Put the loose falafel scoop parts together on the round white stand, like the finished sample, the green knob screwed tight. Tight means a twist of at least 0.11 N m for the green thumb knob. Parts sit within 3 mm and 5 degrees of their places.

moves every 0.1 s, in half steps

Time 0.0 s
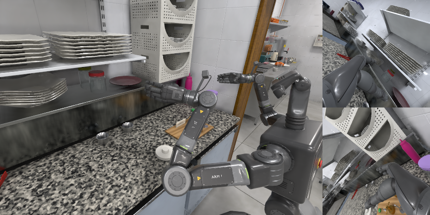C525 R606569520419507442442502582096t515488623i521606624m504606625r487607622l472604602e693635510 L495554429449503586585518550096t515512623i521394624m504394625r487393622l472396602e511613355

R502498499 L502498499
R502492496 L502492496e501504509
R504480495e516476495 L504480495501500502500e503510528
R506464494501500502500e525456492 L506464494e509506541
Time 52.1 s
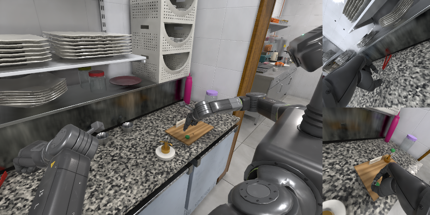C525 R533628460468595506518500598002t515535624i516561625m507544567r490541560l479540554e620581453 L415591340468594512588534466009t515471624i515436625m506456574r490460566l479461560e470572251

R427458430498474501500
R428458432500474500500
R429460433500476500500
R434466438498480501500
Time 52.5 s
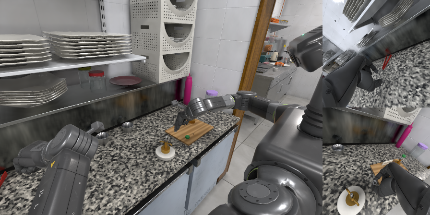C525 R518620446468595500501500600002t515535624i516561625m507544567r490541560l479540554e606579452 L414591340468594512588534466009t515471624i515436625m506456574r490460566l479461560e470572251

R442474445499482503500
R455484458501488502500
R467496468500492500500
R483502480500496500500
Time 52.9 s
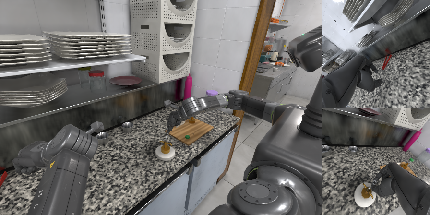C525 R508617436468595497491500600002t515535624i516561625m507544567r490541560l479540554e596578450 L414591340468594512588534466009t515471624i515436625m506456574r490460566l479461560e470572251

R493502490
hold
hold
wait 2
R504498500
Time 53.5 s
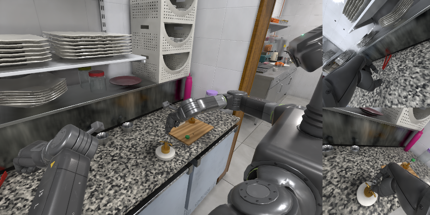C525 R507618435468595497491500600002t515535624i516561625m507544567r490541560l479540554e594578449 L414591340468594512588534466009t515471624i515436625m506456574r490460566l479461560e470572251

R505498502
R505498502
hold
hold
R503506501
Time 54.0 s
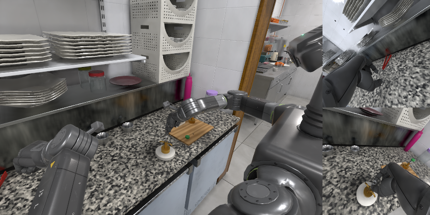C525 R507618435468595497491500600002t515535624i516561625m507544567r490541560l479540554e595578449 L414591340468594512588534466009t515471624i515436625m506456574r490460566l479461560e470572251

R503514501
R504520500t502506499i500495499m500500499l500501499
R504520500
R502522499
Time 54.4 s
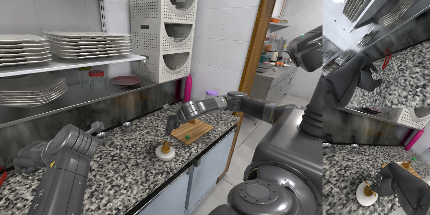C525 R507621435468595497491500600002t516535625i515561625m507544567r490541559l478541554e595580449 L414591340468594512588534466009t515471624i515436625m506456574r490460566l479461560e470572251

R502526499
R502528499
R503526501
R503520501
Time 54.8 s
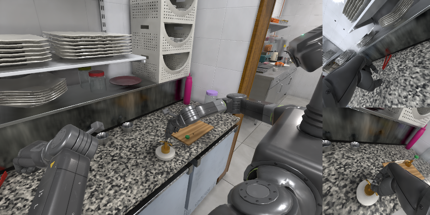C525 R507627435468595497491500600002t516536625i515561626m507544567r490541559l478541554e595582449 L414591340468594512588534466009t515471624i515436625m506456574r490460566l479461560e470572251

R503514501
R503508501
hold
hold
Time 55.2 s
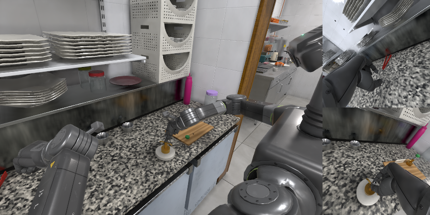C525 R507629435468595497491500600002t516536625i515561625m507544567r490541559l478541554e595583449 L414591340468594512588534466009t515471624i515436625m506456574r490460566l479461560e470572251

Rt500505498i501494498
hold
Rt499504498i501497499
Rt499494501i500509502m499498509
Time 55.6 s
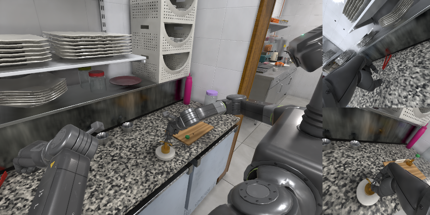C525 R507629435468595497491500600002t516535624i516561625m507544567r490541559l478541554e595583449 L414591340468594512588534466009t515471624i515436625m506456574r490460566l479461560e470572251

Rt499479503i503527503m498505534r500500502l501499501
Rt499466502i505537501m497535554r500500503l500500502
Rt500461497m499564545r500500504l500500503
Rt501473496i505518497r500500504l500500503
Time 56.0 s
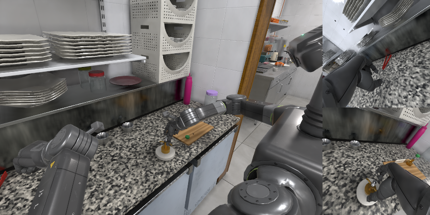C525 R507629435468595497491500600081t515497625i521598626m504589626r490541563l478541556e595583449 L414591340468594512588534466009t515471624i515436625m506456574r490460566l479461560e470572251

Rt501485497i504510498m503529503r500500502
Rm502509499r500500502l500500502
Rl500500501
Rr500499501l500499501
Rr500499501
hold
Rl501499501
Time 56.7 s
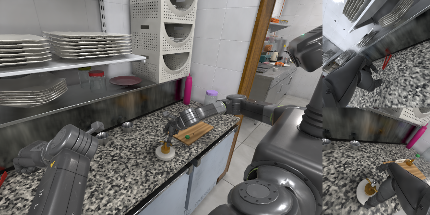C525 R507629435468595497491500600096t516488623i524606624m507606625r490540566l478539559e595583449 L414591340468594512588534466009t515471624i515436625m506456574r490460566l479461560e470572251

R503492501t499508501i500492501m500496500
R503478501t499514501i500486501m500490500
R506462503500496500500t500515501i500485501m500487500
R519450515503490496500t500513500i500488500m500487500
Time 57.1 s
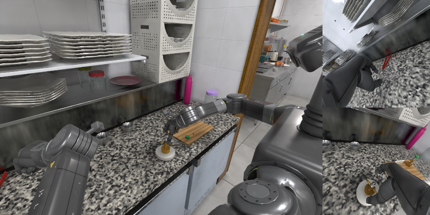C525 R507626436468595497490500599078t515501624i524592625m507597625r490540566l479539560e596582449 L414591340468594512588534466009t515471624i515436625m506456574r490460566l479461560e470572251

R534456530504482491500t500513500i500488500m500488500
R550480548507472487500t500514500i500488500m500488500
R563508560506466486500t500512500i500489500m500488500
R566526562507464483500t500503500i500495500m500489500
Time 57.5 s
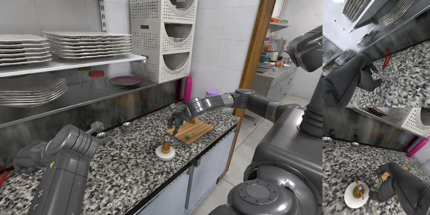C525 R516622444476597496473498596047t515517624i524577625m507581625r490540566l479539560e608577453 L414591340468594512588534466009t515471624i515436625m506456574r490460566l479461560e470572251

R562532558507466483500t500502500i500497500m500495500
R558538555508466485500t500498500m500501500
R558540555508464485500t500504500i499496500m500499500r500500499l500501499
R558542555508464485500t500502500i500499500m500497500r500501500l500501500
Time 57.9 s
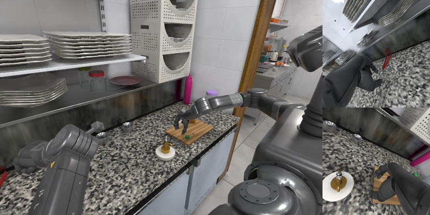C525 R528629455488599496450497587042t515518624i524573625m507577625r490540566l479539559e624576453 L415591340468594512588534466009t515471624i515436625m506456574r490460566l479461560e470572251

R558544555508466485500t500504500i500498500m500497500r500500499
R556544552506470486500t500501500i500501500r500500501
R548542545505476488500l500499500
R533534532503486494500t500499500
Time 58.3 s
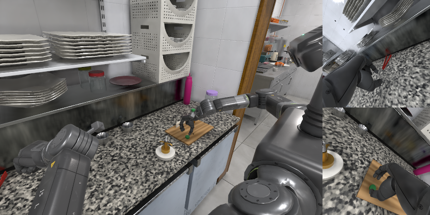C525 R539638466499600499433500574037t515521624i524573625m506574625r490540566l479539560e635576452 L415591340468594512588534466009t515471624i515436625m506456574r490460566l479461560e470572251

R521528518
hold
R504504503
hold
hold
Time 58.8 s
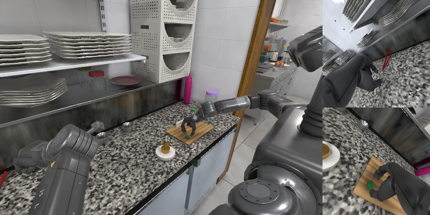C525 R542642468500600500431500573038t515520624i523573625m506574625r490540566l478539560e637577451 L415591340468594512588534466009t515471624i515436625m506456574r490460566l479461560e470572251

hold
hold
hold
R499498498
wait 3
R504514500
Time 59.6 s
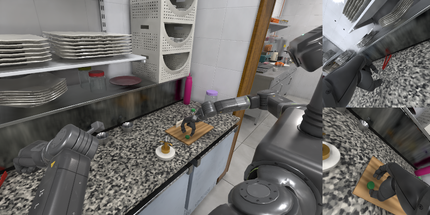C525 R541642468500600500431500573038t515520624i523573625m506574625r490540566l478539560e636577452 L415591340468594512588534466009t515471624i515436625m506456574r490460566l479461560e470572251

R505530502
R504538500
R504530498
R502518499
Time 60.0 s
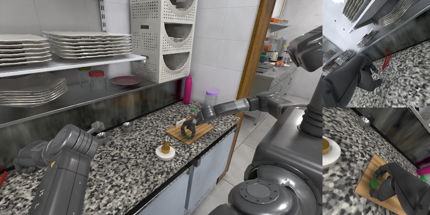C525 R542648468500600500431500573038t515520624i523573625m506574625r490540566l478539560e636579451 L415591340468594512588534466009t515471624i515436625m506456574r490460566l479461560e470572251

hold
hold
hold
Rt500505500i500495500m500495500
hold
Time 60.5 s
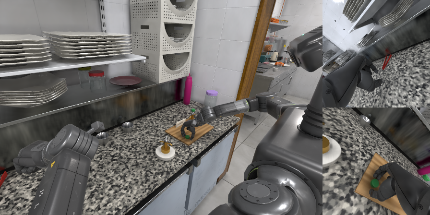C525 R542649468500600500431500573036t515521625i523572625m506573625r490540566l478539560e636580451 L415591340468594512588534466009t515471624i515436625m506456574r490460566l479461560e470572251

Rt500505500i500495500m500495500
Rt500505500i500495500m500495500
Rt500504500i500495500m500495500
Rt500505500i500495500m500495500
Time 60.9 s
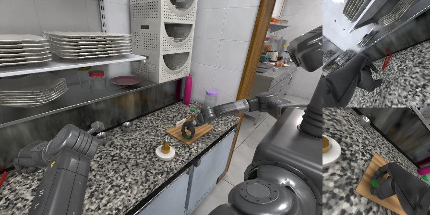C525 R542649468500600500431500573024t515527625i524566626m506566625r490540566l478539560e636580451 L415591340468594512588534466009t515471624i515436625m506456574r490460566l479461560e470572251

Rt500501500i500499500m500499500
Rt500506498i500498499m500498499r500500499
Rt501511497i499496498m500496498r500500497l501501498
Rt501514496i499494498m499494498
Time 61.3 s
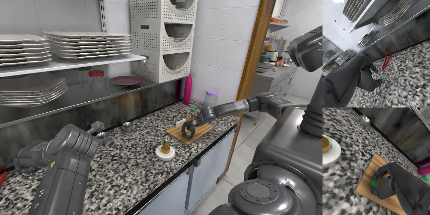C525 R542649468500600500431500573021t515528624i524565625m507565625r490540565l479539559e636580451 L415591340468594512588534466009t515471624i515436625m506456574r490460566l479461560e470572251

R502492499500498500500t501512497r500500497l501501497
R499478498i499493499m500494498r500500497
R491464491502492499500r500500497l500500498
R476454476500482500500i499493498r500500497l500500498
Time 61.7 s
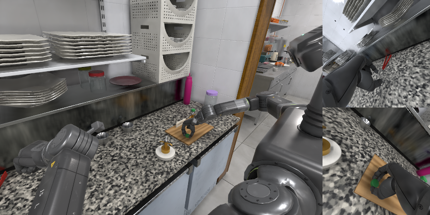C525 R541646468500600500430500571020t515529624i524564626m506565625r490540562l479540556e636578451 L415591340468594512588534466009t515471624i515436625m506456574r490460566l479461560e470572251

R462448461500472500500
R450446452500466500500r500500497l500501498
R444446448500462500500e460472510
R443448447500460500500t501512497r500501497l500501498e457472509
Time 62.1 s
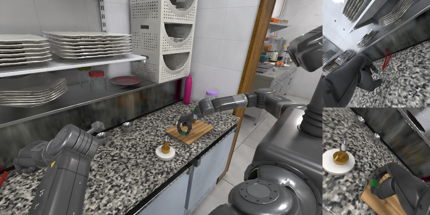C525 R532636459500600500416500554020t515529624i524564625m507565625r490540559l479541553e631574453 L415591340468594512588534466009t515471624i515436625m506456574r490460566l479461560e470572251

R445450447500458500500
R445450447500458500500
R445452447500460500500r499501499l500501499
R444454446498460501500
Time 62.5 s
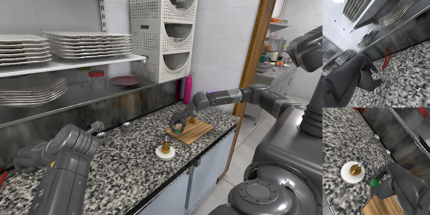C525 R521626449500600501404500528020t515529624i524564625m507565625r490541557l478541552e622570454 L415591340468594512588534466009t515471624i515436625m506456574r490460566l479461560e470572251

R443458444498462501500
R443466447500466500500r500502499
R451480454500474500500
R463494463500482500500
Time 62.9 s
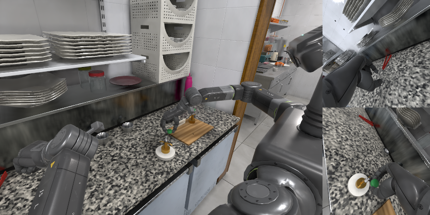C525 R509620438501600501400500505020t515529624i524564625m507565625r490543556l478542551e610568454 L414591340468594512588534466009t515471624i515436625m506456574r490460566l479461560e470572251

R479502477498490501500
hold
R502500499
hold
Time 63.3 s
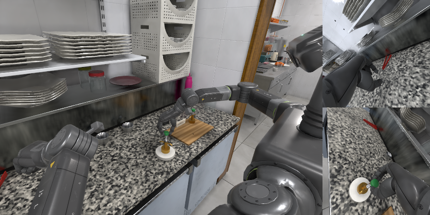C525 R506620435500600500400500501020t515529624i524564625m507565625r490543556l478542551e607568453 L414591340468594512588534466009t515471624i515436625m506456574r490460566l479461560e470572251

R502498499
R502498499
R503502501
R504506503
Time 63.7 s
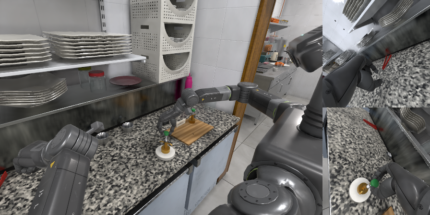C525 R506620435500600500400500501020t515529624i524564625m507565625r490543556l478542551e607569453 L414591340468594512588534466009t515471624i515436625m506456574r490460566l479461560e470572251

R506508503
R505508502501500502500
R503510501
R503510501
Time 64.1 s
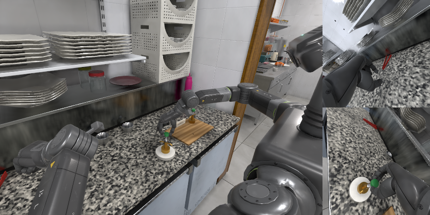C525 R506623435500600500400500501020t515529624i524564625m507565625r490543556l478542551e607570453 L414591340468594512588534466009t515471624i515436625m506456574r490460566l479461560e470572251

R503510501
R503508501
hold
hold
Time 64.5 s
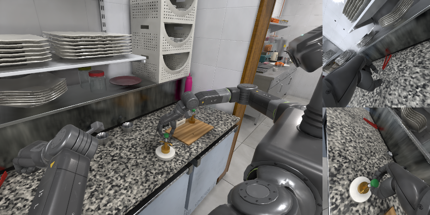C525 R506624435499600500400499501020t515529624i524564625m506564625r490543556l478542551e607570453 L414591340468594512588534466009t515471624i515436625m506456574r490460566l479461560e470572251

R504502500
R504504500500504500500
R503504501500534500500e495508498
R503504501499568498500
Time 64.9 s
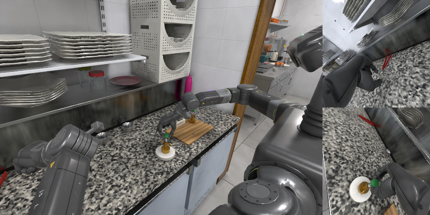C525 R506624435500600500401500515020t515529624i524564625m507564625r490543556l478542551e607571453 L415591340468594512588534466009t515471624i515436625m506456574r490460566l479461560e470572251

R504504500500592500500
R503504501500608500500
R503502501500620500500
R503502501500628500500
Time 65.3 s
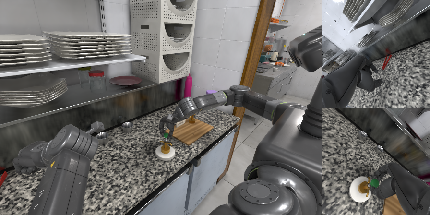C525 R506624435500600500437500578020t515529624i524564625m507564625r490543556l478542551e597572451 L415591340468594512588534467009t515471624i515436625m506456574r490460566l479461560e470572251

R503502501500630500500
R504504498502630499500e385484449
R504504498501632497500e389446443
R504502500501632497500e393426434
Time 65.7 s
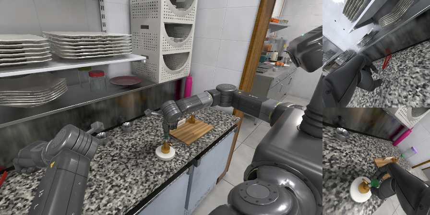C525 R506625435499600500521500598020t515529624i524564625m507564625r490543556l478542551e576569442 L415591340468594512588534467009t515471624i515436625m506456574r490460566l479461560e470572251

R504502500499632498500e407428429
R504502500500630500500e416444426
R504502500500632500500e427474430
R503500501500632500500
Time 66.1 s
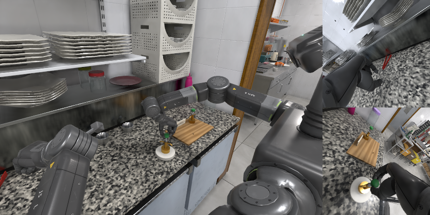C525 R506625435499600501589500545020t515529624i524563625m507564625r490543556l478542551e560558429 L414591340468594512588534467009t515471624i515436625m506456574r490460566l479461560e470572251

R503500501500620500500
R504502500500578500500
R504500498
R504500498498508501500
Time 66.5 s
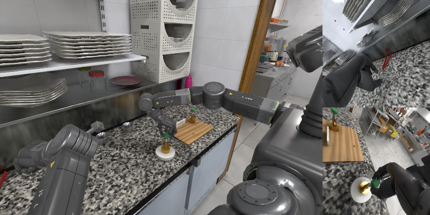C525 R506625436500600501600500502020t515529624i524563625m507564625r490543556l478542551e555563424 L414591340468594512588534466009t515471624i515436625m506456574r490460566l479461560e470572251

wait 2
Ri499495499
Rt501506499i500498500m500497499
R504498498t500499500i500500499m500501500
R504496498i500501500
R504494498t500499500i500502500m500502500e498490496
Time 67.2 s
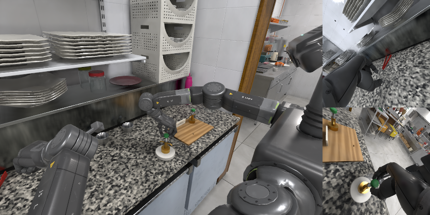C525 R506624435500600500600500501023t515527624i524564625m507565625r490543556l478542551e555563424 L414591340468594512588534466009t515471624i515436625m506456574r490460566l479461560e470572251

R503486501t500499500i500502500m500502500e496480493
R502480499t500497500i500503500m500503500
R504474498t500495500i500505500m500505500r500499502l500500502
R504478498t500496500r500498506l501498505
